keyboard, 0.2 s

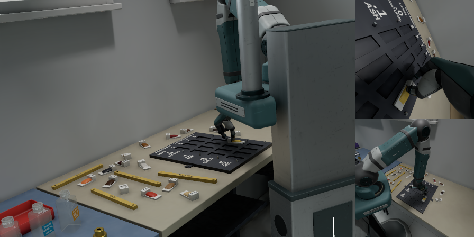R 153 548 1630, 31 94 15, -74 14 66, 6, tips 16 32 124, 15 61 126, 7 44 64. Base. Camera 582, -3 26 96, 99 11 0

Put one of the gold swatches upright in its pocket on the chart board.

> d1 i4 j1 x6
